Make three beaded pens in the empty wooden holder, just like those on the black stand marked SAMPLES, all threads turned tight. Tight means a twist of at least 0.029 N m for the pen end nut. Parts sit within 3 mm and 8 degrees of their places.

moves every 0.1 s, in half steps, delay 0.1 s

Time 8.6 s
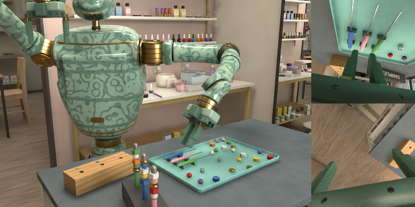C514 R411508502500600501600500491110e347473531 L522588471450579464558500418022e573525556

L488526493
L487538492
L490544492
L492540496
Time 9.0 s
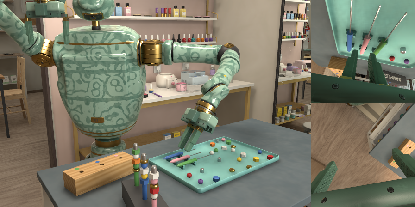C514 R411508502500600501600500491110e347473531 L520592470450579464558500418022e573526553

L496530498499500503500
L500516500
L501508502500500500500
hold
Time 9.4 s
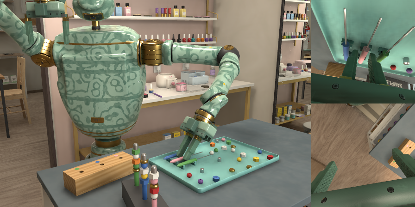C514 R411508502500600501600500491110e347473531 L519598469449579465558500418022e572527551

L500502500500500500479
hold
hold
hold
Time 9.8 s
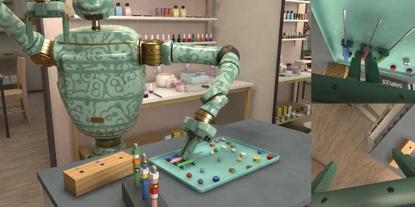C514 R411508502500600501600500491110e347473531 L519598469449579465558500418010e572527550

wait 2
L500484500
L498466501499500498500
L493448500499504491500
L486440497498510487500
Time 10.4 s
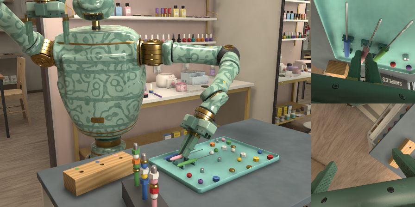C514 R411508502500600501600500491110e348473531 L519595469450579464558500418010e572526552

L477450494499516477500
L471468493497520471500e491482465
L467482491496522466500
L467488491496522466500
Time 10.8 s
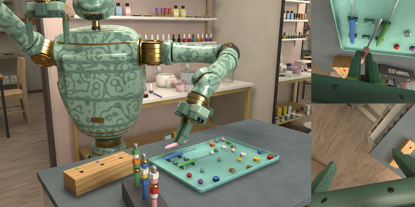C514 R411508502500600501600500491110e347473531 L515585468459585468549490413010e571524549

L467494494498522465500
L467494491496522466500
L467496491496524466500
L467494491497524468500
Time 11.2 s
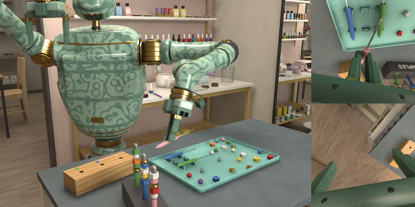C514 R411508502500600501600500491110e348473531 L508582466476592471530478407010e567521538

L467494491496522466500
L467494491496522466500
L467492491496522466500
L467492491496522466500e451464446
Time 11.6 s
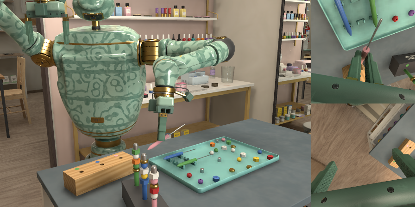C514 R411508502500600501600500491110e348473531 L501581464494595471509471405010e560517527

L469492490496522466500e448466448
L469490490496522466500
L467490491496522466500
L467490491496522466500
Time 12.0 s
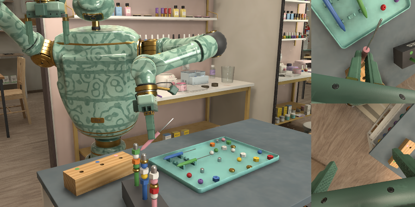C514 R411508502500600501600500491110e348473531 L494579462512594468486469406010e549512516

L466490489496524466500
L468490488497522468500
L468490488497522468500
L466488489496522466500
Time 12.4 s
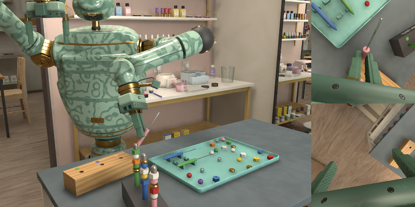C514 R411508502500600501600500491110e348473531 L488576460529588462464473411010e536507507

L466488489496522466500
L465488488496522466500
L465488488496524466500
L466488489496522466500
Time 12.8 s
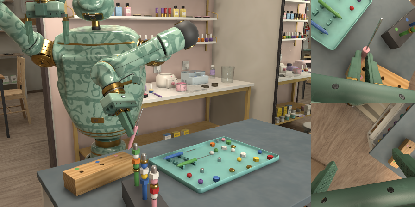C514 R411508502500600501600500491110e348473531 L481574457542578455445482418010e522504501

L466488489497522468500
L466490489497520471500
L476492492497516478500
L485496496497510485500
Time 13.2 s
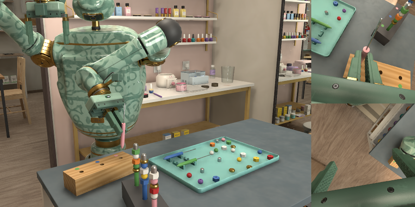C514 R411508502500600501600500491110e348473531 L474571455552566445430496428010e508502498

L493498497499506491500
L497500499
hold
hold
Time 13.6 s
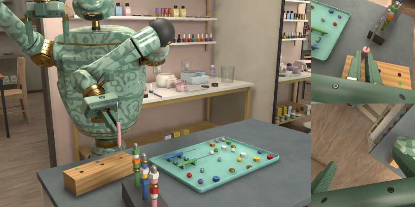C514 R411508502500600501600500491110e348473531 L471570454554561442427500432010e504502498

L501514502
L502528503
L503540505
L502544503499500503500
L502542503
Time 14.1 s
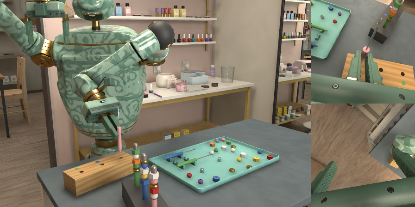C514 R411508502500600501600500491110e348473531 L472575454554561442427500432010e504505497

L501536502
L499534503
L498536501
L501536502
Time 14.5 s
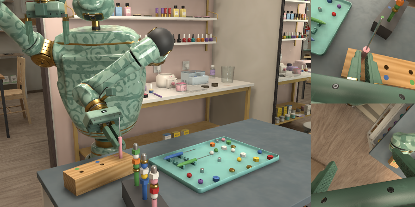C514 R411508502500600501600500491110e348473531 L472582455553562442427499432010e503510496

L501530502
L499518503
hold
L500502500
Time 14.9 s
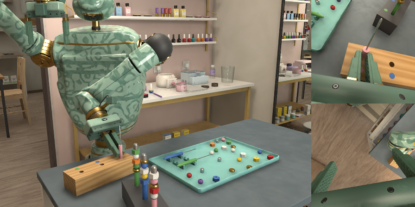C514 R411508502500600501600500491110e348473531 L472588455553562442427499432010e502514495

hold
L501502502500500500517
hold
hold
hold
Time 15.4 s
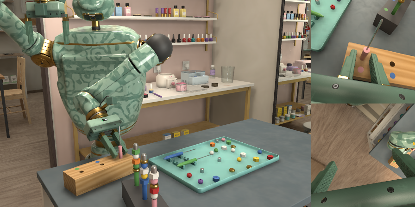C514 R411508502500600501600500491110e348473531 L472588455553562442427499432027e502514495

hold
hold
L491490508
L482474517
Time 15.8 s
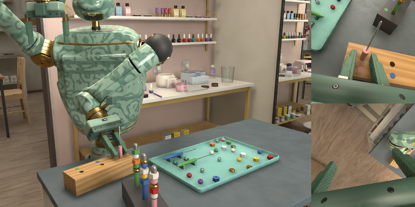C514 R411508502500600501600500491110e348473531 L472588455553562442427499432027e502514495

L474444525
L473420528
L484402518
L494398509
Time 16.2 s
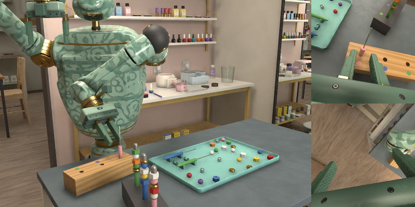C514 R411508502500600501600500491110e348473531 L468578459553562442426499432027e499505497

L501406502
L506422501501496504500
L516450506502490513500
L527472511503484522500
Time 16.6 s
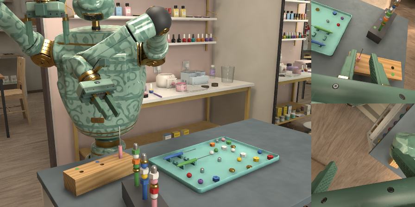C514 R411508502500600501600500491110e348473531 L467558460553563442427498432027e502492501

L533492514502480528500
L536502514501478530500
L535506515504478531500
L535506515504478531495e572512516
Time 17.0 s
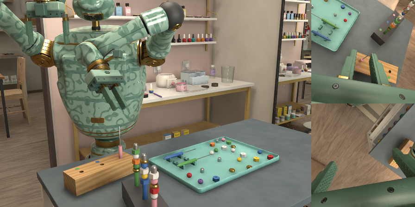C514 R411508502500600501600500491110e348473531 L473555463547573450438487423027e514489504

L535506515503478532500e574516520
L536506514504478534500e574512527
L536506514504478531500e572510531
L535504515504478531500
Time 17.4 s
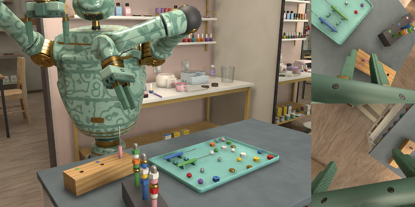C514 R411508502500600501600500491110e347473531 L481556466535584458455476414021e529492508

L533504514503478532500
L532506515503480532500
L533506514505478533500
L533504514505478533500
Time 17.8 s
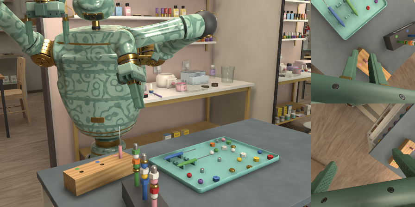C514 R411508502500600501600500491110e347473531 L488556468521591465475470408022e543497515

L533502514503478532500
L532504515503478532500
L531502513504478531500
L532502512504480531500
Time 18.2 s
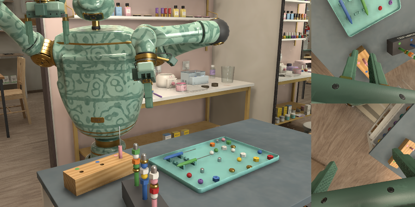C514 R411508502500600501600500491110e347473531 L494556471504595469497469405022e555503525

L532502512503480532500
L532502512503478532500
L533502514504478531500
L532502512504478531500
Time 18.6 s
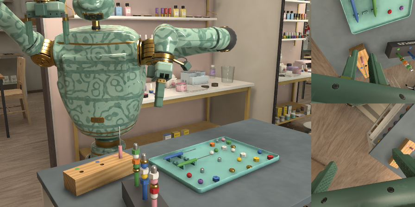C514 R411508502500600501600500491110e347473531 L501556473486595471518473405022e565510536

L532500512503478532500
L532500512503478532500
L532500512503478532500
L531502510503480532500
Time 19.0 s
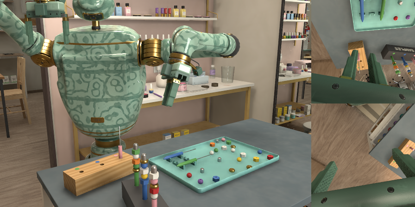C514 R411508502500600501600500491110e347473531 L508556475469590470538482409022e571517548

L533504509504480531500
L533508509504480531500
L524524508502484525500
L514544507501490516500
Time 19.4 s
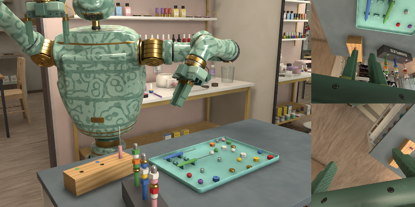C514 R411508502500600501600500491110e347473531 L515556477454582466554495416022e574522560

L507570503500494507500
L503592501
L499606503500500500500
L499604503
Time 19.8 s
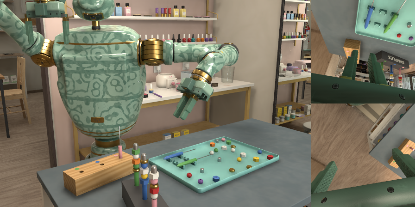C514 R411508502500600501600500491110e347473531 L517569478450578464558500419022e575525564

L499580503
L499556503
L500528500
L500512500
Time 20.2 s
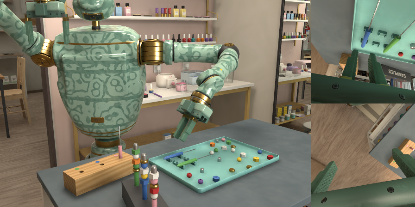C514 R411508502500600501600500491110e347473531 L517586478449578464558500418022e574525562

hold
hold
L493514497
L490526492
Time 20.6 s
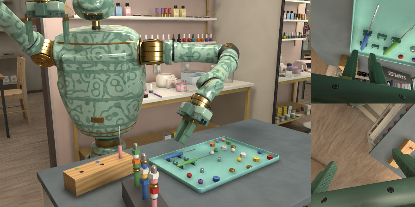C514 R411508502500600501600500491110e347473531 L517587478450579464558500418022e574525561

L486540490
L487548492
L492542496
L497530499
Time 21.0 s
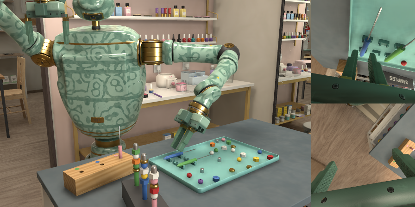C514 R411508502500600501600500491110e347473531 L514595476449579464558500418022e573525556

L500518500
hold
hold
L501502502500500500479
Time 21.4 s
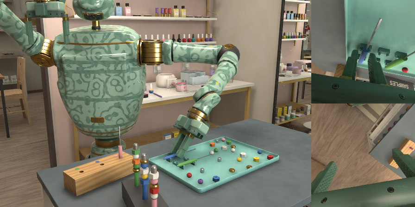C514 R411508502500600501600500491110e347473531 L514598476449579464558500418022e573526554

hold
hold
hold
hold
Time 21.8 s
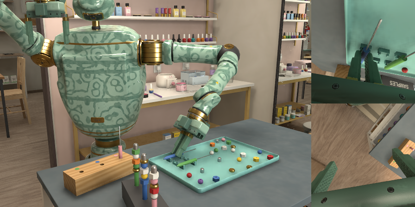C514 R411508502500600501600500491110e347473531 L514598476449579464558500418009e573526554

hold
L498486501
L497466499
L493440497501504494500
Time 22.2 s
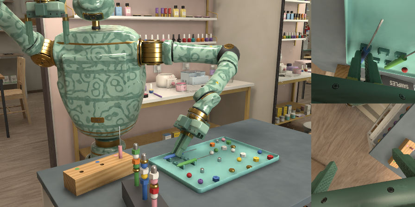C514 R411508502500600501600500491110e347473531 L514597476449579464558500418009e573526555

L486422493499508488500
L477420487498514479500
L466434482496518473500
L461444478496520469500e483470439
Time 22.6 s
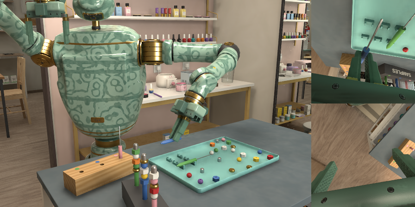C514 R411508502500600501600500491110e347473531 L511583475454582466553495415009e573524555

L461450478497520468500e477462434
L461452478497522468500e472454430
L459452479497522468500e467452433
L461452478497522468500
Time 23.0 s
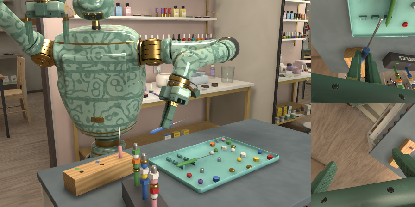C514 R411508502500600501600500491110e348473531 L503572470469590470538483409009e568517541

L462452480497522468500
L462452480496522469500
L461450478496522469500
L461452478497520468500
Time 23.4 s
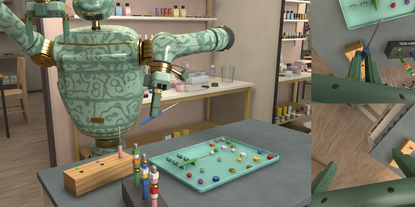C514 R411508502500600501600500491110e348473531 L496561466486595471518474405009e559507528

L463452477496520466500
L463456477496522469500
L463460477496522469500
L464470479496522469500
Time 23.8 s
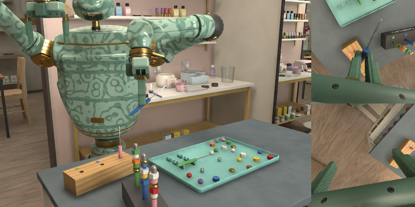C514 R411508502500600501600500491110e348473531 L488551461504595470497470405009e546497518

L464480479496520469500
L464492479496520469500
L465502480496522469500
L467514479497522468500
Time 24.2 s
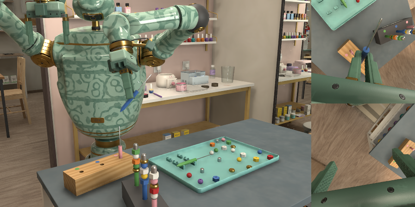C514 R411508502500600501600500491110e348473531 L480546456520592466476471407010e532490511

L468524478497522468500
L468538481496522469500
L468546481496522469500
L470552481496520469500
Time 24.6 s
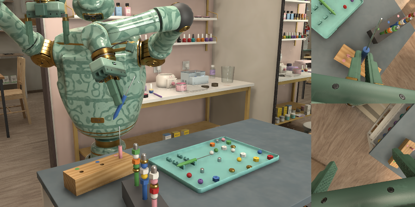C514 R411508502500600501600500491110e348473531 L473551452535585460456477413010e518490505

L468554481496522469500
L468556481495522467500
L468554481496522469500
L469552483497520471500
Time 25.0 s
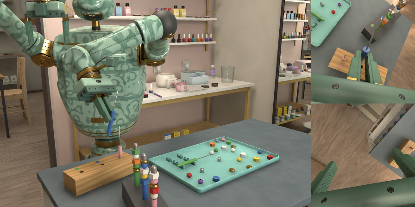C514 R411508502500600501600500491110e348473531 L466561448547574452439488422010e504497499

L472548483496520473500
L479536487496514481500
L488524493498508489500
L493512497498504494500
